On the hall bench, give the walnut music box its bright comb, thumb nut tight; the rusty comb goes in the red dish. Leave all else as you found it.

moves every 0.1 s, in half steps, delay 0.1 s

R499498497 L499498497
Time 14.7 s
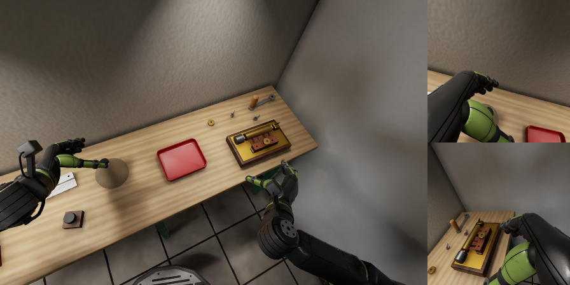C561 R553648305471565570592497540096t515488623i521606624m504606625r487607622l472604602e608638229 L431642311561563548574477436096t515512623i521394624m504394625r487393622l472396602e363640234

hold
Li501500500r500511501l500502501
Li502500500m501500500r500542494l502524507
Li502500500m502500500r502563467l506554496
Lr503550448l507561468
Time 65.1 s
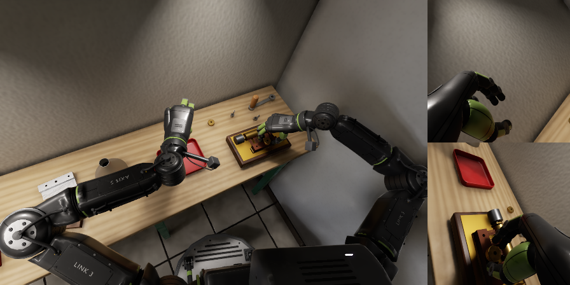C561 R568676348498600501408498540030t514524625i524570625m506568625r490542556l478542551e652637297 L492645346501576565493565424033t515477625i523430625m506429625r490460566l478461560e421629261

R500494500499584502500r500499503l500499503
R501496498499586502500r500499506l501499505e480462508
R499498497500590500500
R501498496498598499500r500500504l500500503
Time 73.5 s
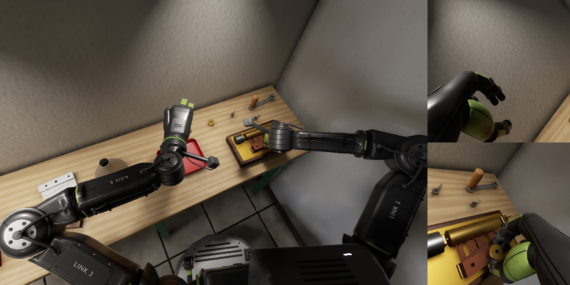C561 R568677347500600501548499588021t515529624i523566626m506565625r490540561l479540555e628606300 L492645346501576565493565424033t515477625i523430625m506429625r490460566l478461560e421629261

R502498501501398498500t502513497m500493498l500501498e589546468
R503496502503406499500r500501498l500501498
R502496501502418501500
R500498500500426500500
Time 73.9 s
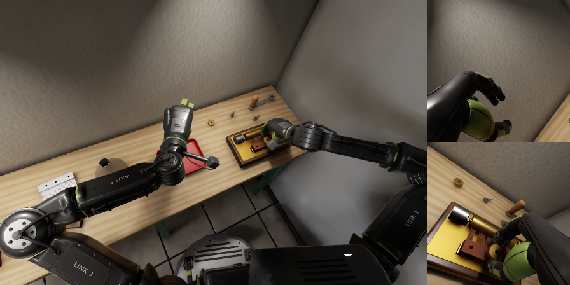C561 R568676348499600503462497592021t515529624i523565625m506564625r490541558l478541552e647615294 L492645346501576565493565424033t515477625i523430625m506429625r490460566l478461560e421629261

R498498499500426500500r499501499l500500499
R498498499502424501500e516570516
R499498497502424501500e509588526
R501500496500416500500r500501499e491590535
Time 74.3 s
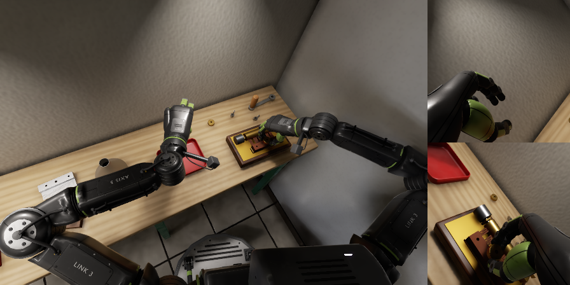C561 R567676348497600502418497558021t515529624i524565625m506564625r490542557l478542551e652626294 L492645346501576565493565424033t515477625i523430625m506429625r490460566l478461560e421629261

R499500497502406501500e467582545
R499502497503398499500
R501502498503390495500
R501502498503404492500
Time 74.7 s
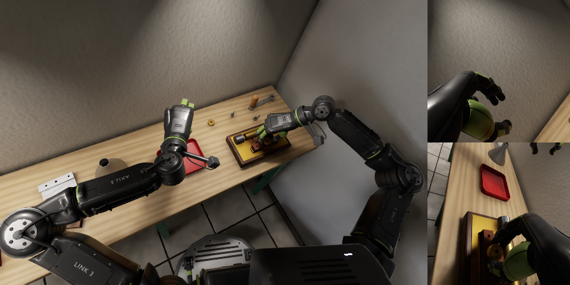C561 R568677348496600499400496493021t515529624i524565625m506564625r490543556l478542551e646642303 L492645346501576565493565424033t515477625i523430625m506429625r490460566l478461560e421629261

R500502500503446495500
hold
hold
hold
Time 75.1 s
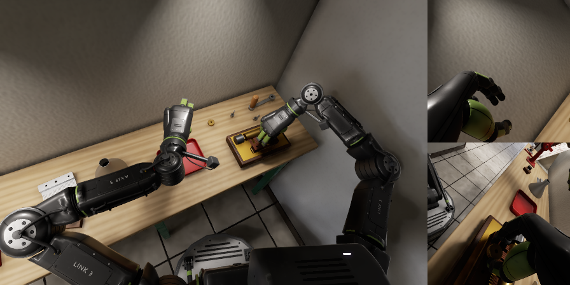C561 R568677348498600500413498450021t516529624i524565625m506563625r490543556l478542551e636643310 L491645346501576565493565424033t515477625i523430625m506429625r490460566l478461560e421629261

hold
R500498500
R501494498
R501490498
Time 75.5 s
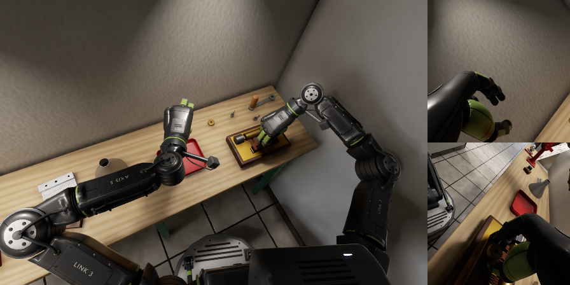C561 R568677348499600500413499450021t516529624i524565625m506564625r490543556l478542551e636643310 L492645346501576565493565424033t515477625i523430625m506429625r490460566l478461560e421629261

R501488498501500498500
hold
hold
hold
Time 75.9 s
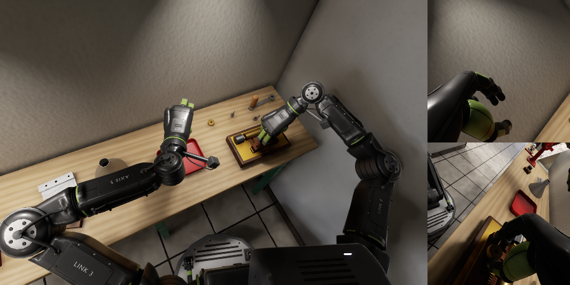C561 R568675348499600500413499450021t516529624i524565625m506564625r490543556l478542551e635642310 L492645346501576565493565424033t515477625i523430625m506429625r490460566l478461560e421629261

R501474498
R501446498500502500500 L504496498
R501416498504508501500 L521492497500498500500
R502396497510512499500t500513496e502450489 L542486499499496497500
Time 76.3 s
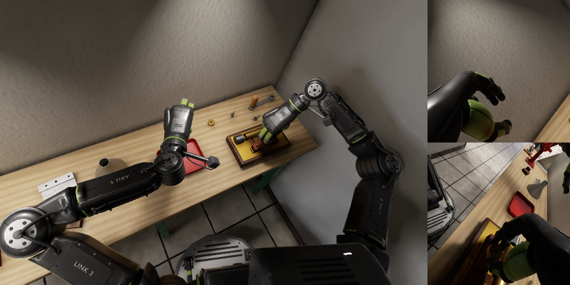C561 R568670348499600500413500451021t516529624i524565625m506564625r490543556l478542551e635640310 L492645346501576565493565424033t515477625i523430625m506429625r490460566l478461560e421629261

R505382496518516502500e504438486 L569480501494494494500
R507376497524520504500e509438479 L591478501490490493500
R509374497530522506500e512440474 L608480500484486494500
R511374498534522506500e512440472 L616482503480484494500
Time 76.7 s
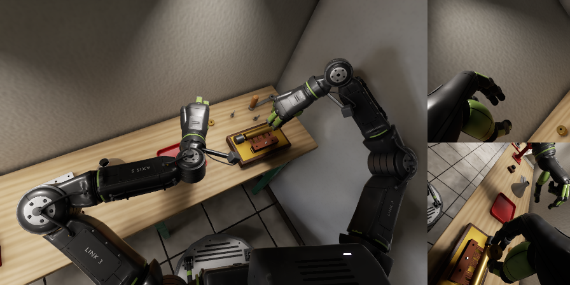C561 R568646348499599512408504462021t515529624i524565625m506564625r490543556l478542551e636628307 L505642347501579561499561421033t515477625i523430625m506429625r490460566l478461560e432622273

R514376500536524507500e513446470 L618490504476482493500
R516376501538524511500e513452470 L616498503474480492500
R522378507537522513500e511456469 L616506503473478494500
R529382514534522513500e507460471 L616514503472478496500
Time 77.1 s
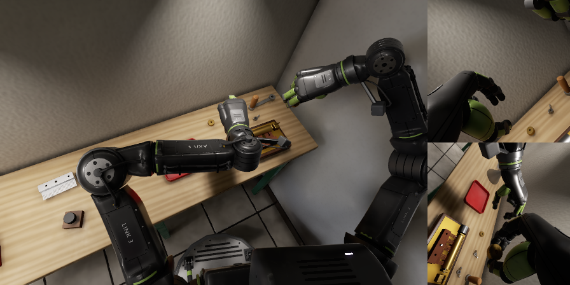C561 R572619350498592539402506480021t515529624i524565625m506564625r490543556l478542551e639616301 L530640347498589546513546412033t515477625i523430625m506429625r490460566l478461560e459612289

R544392524532520514500e507468476 L611526502473478497500
R556408535528518512500 L606540503476478496500
R565452543522514510500 L594558503478480497500
R563494547513510509500 L578574502482482498500
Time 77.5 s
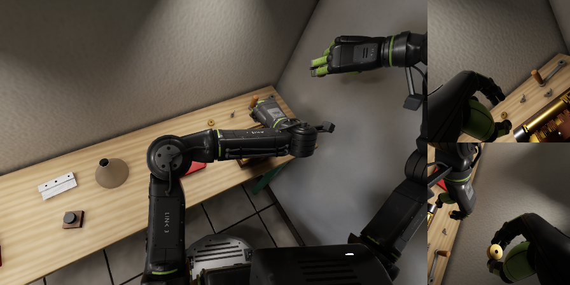C561 R581595356497580560400499496021t515529624i524565625m506564625r490543556l478542551e640609295 L555646348494596526530527408033t515477625i523430625m506429625r490460566l478461560e490612296

R549520538508508506500 L552580501489486498500e573540506
R531526523505504503500 L529574500496490499500
R510514507502502501500 L508558498498494499500
L499540497
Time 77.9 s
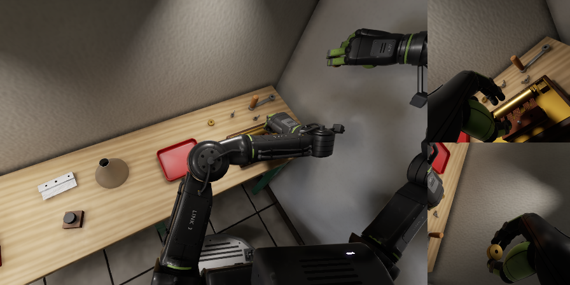C561 R593598365496576565400494501021t515529624i524565625m506564625r490543556l478542551e645614294 L568664348492599515540517410033t515477625i523430625m506429625r490460566l478461560e507620298

L497520498
R498498496
L499498497
hold
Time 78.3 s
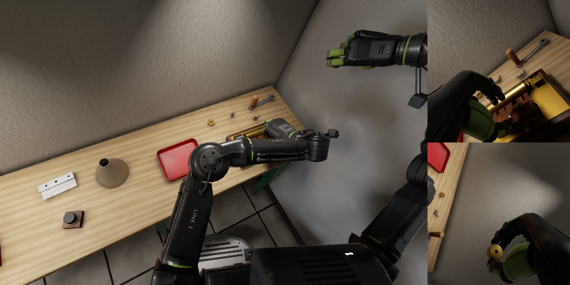C561 R593598365497576565400494502021t515529624i524565625m506564625r490543556l478542551e646614294 L568669348493599515541517411033t515477625i523430625m506429625r490460566l478461560e507624299

hold
hold
R495496497
R493496496 L494496498
hold
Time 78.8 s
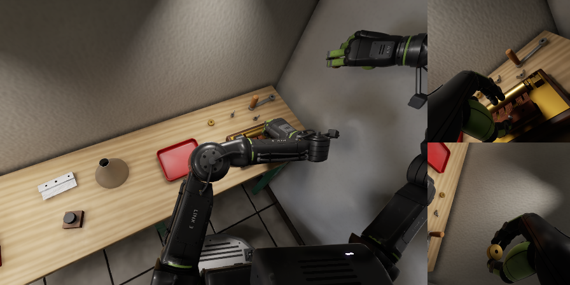C561 R593598365497576565400494502021t515529624i524565625m506564625r490543556l478542551e646614294 L568669348492599515541517410033t515477625i523430625m506429625r490460566l478461560e507624299

hold
hold
L492524497500498500500
L487550498
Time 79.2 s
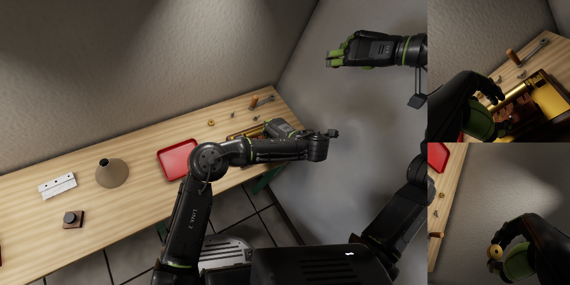C561 R592598365497576565400494502021t515529624i524565625m506564625r490543556l478542551e645614294 L568669348493599515541517410033t515477625i523430625m506429625r490460566l478461560e507624299

L488554499501498498500
L496540499
L499520497
hold
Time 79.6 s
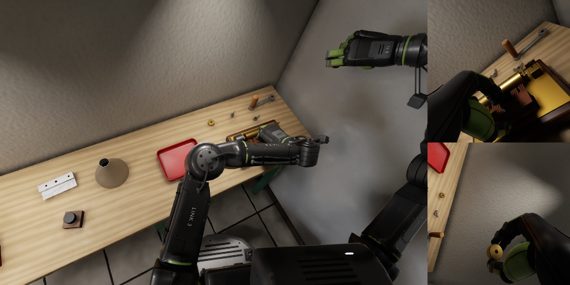C561 R592598365497576565400494502021t515529624i524565625m506564625r490543556l478542551e645614295 L566679348493599515543517411033t515477625i523430625m506429625r490460566l478461560e506629301

L498498496
hold
hold
L498500499
L498504499
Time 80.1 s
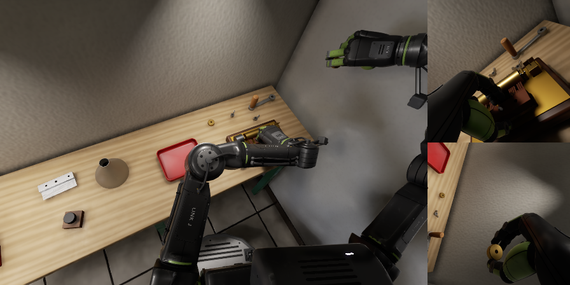C561 R592598365497576565400494502021t515529624i524565625m506564625r490543556l478542551e645614294 L566681348493599515543517411033t515477625i523430625m506429625r490460566l478461560e506630301

L498506499
L499506497
L499496497
hold
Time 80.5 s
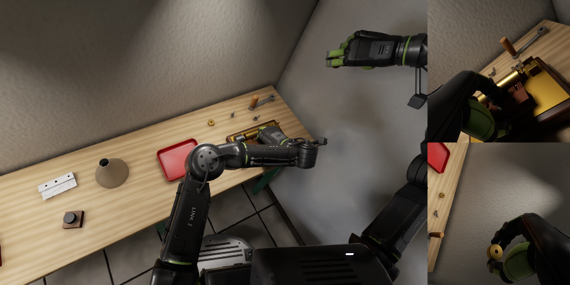C561 R592598365497576565400494502021t515529624i524565625m506564625r490543556l478542551e645614294 L566682348493598516543517411033t515477625i523430625m506429625r490460566l478461560e506630301

hold
L497498498
hold
hold
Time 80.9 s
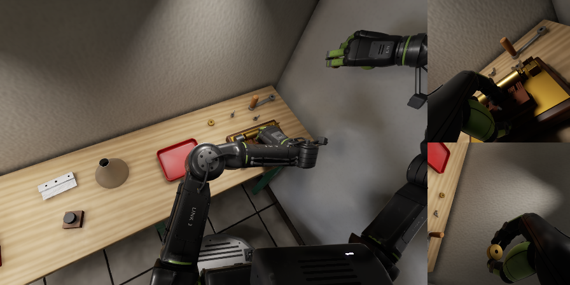C561 R592598365497576565400494502021t515529624i524565625m506564625r490543556l478542551e645614294 L566681348493599515543517411033t515477625i523430625m506429625r490460566l478461560e506630301

Lt500493500i500504500m500505500
L499496497
Lt500494500i500504500m500505500
Lt500499500i500504500m500505500
Li500504500m500505500
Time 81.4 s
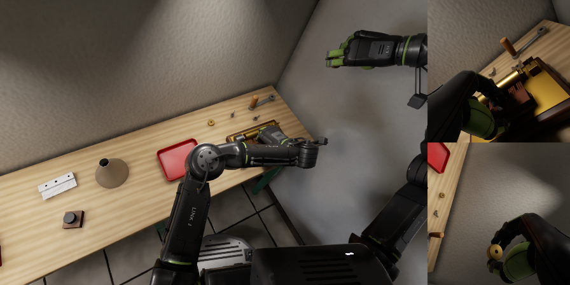C561 R592598365497576565400494502021t515529624i524565625m506564625r490543556l478542551e645614294 L566681348493599515543517411023t515472625i523433625m506434625r490460566l478461560e506630301

Li500504500m500501499
Lt501492498i500501499m500502498r500500499l501500499
Lt502485496i500504499m500505498r500500497l501500497
Lt502480494i499506498m500508497
L498494499t502482495i499507498r500500497l501500497
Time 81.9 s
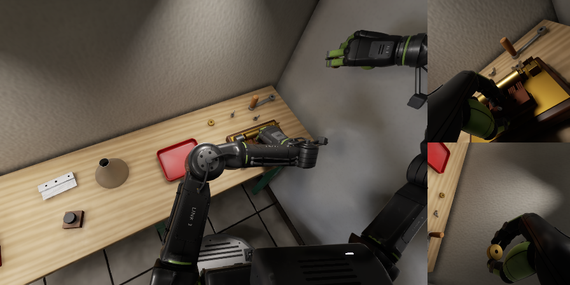C561 R592598365497576565400494502021t515529624i524565625m506564625r490543556l478542551e645614294 L566681348493599515543517411020t515470624i524435625m506435625r490460564l479461558e506630301

L498478499i499508498m499509497r500500497l501500498
L496458499l501500498
L482434495504502498500r500500497l500500498
L464420488509504497500
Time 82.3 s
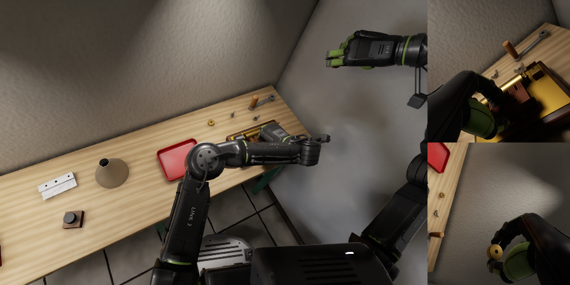C561 R593598365497576565400494502021t515529624i524565625m506564625r490543556l478542551e645614294 L566676348493599515542517411019t515470624i524435625m506436625r490460561l479461555e505628301

L435430483521504490500t500483494r500499497l500500498e414458496
L411452475534508482500e381472495
L393470470546510478500r500499498l500499498e359486488
L387482468552512477500e357502477
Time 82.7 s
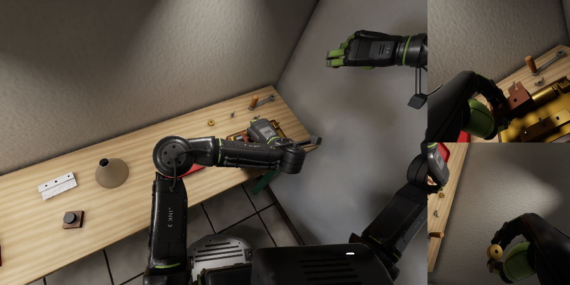C561 R592598365497576565400494502021t515529624i524565625m506564625r490543556l478542551e645614294 L551663345504594535540530414019t515470624i524436625m506436625r490459558l479461553e487621300

L386492465545512479500e362512466
L389498465533510486500r500499499l500499499e369520456
L391502468514510497500e377516442
L391506473496508507500e383508427
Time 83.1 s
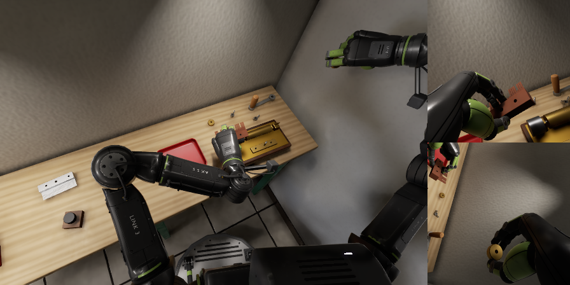C561 R592598365497576565400494502021t515529624i524565625m506564625r490543556l478542551e646615294 L527662339519578560539550423019t515470624i524436625m506436625r490459557l478459551e456623293

L392510478476506518500r499499499e395496416
Rt501513497i500493498m499493497 L392518481459504526500e417494416
L400528481452504528500e438494427
L410540483452504528500e454500446
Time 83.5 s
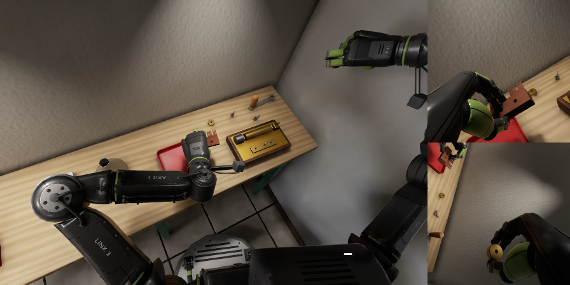C561 R592598365497576565400494502020t515529624i524565625m506563625r490543556l478542551e646615294 L503666334509591541529537412019t515470624i524436625m506436625r490458556l478459551e434623276

L428552488461504522500e473512468
L449560490476502515500e481524485
L473552494488502507500e491522496
L491540496e498516503
